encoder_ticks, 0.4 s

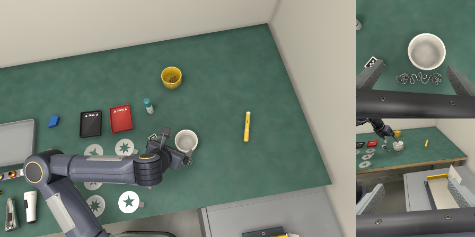R joints -15 19 -13 95 55 77 69, 444 -31 245, -4 93 -36, 100 6 4, 110. L joints -50 -58 -53 121 85 -88 66, 233 570 95, 22 51 -83, 91 -40 -1, 110. Torso joints 460. Camera 294 357 880, -6 37 -93, 100 2 -5
1882,2262,1902,3130,2678,2920,2837,110,1474,1387,1441,3425,3014,1046,2802,110,460

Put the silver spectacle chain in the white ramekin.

1882,2262,1902,3130,2678,2920,2837,110,1472,1395,1454,3466,3031,1035,2846,110,459
